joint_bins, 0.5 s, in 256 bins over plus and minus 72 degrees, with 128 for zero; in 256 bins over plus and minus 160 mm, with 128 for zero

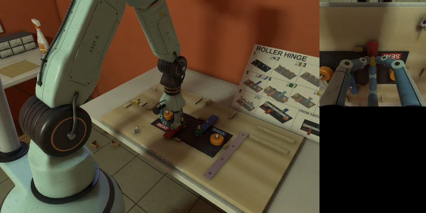R joints 3 25 124 1 24 -62, 379 -22 67, 0 0 -100, 53 85 0, 13, tips 0 -15 146, 13 7 146, -12 7 146. Torso joints 279. Base. Camera -188 -453 650, 62 54 -57, 64 -77 -4

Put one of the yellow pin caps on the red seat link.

128 130 128 128 126 128 1 128 128 128 128 128 128 128 128 128 128 128 128 128
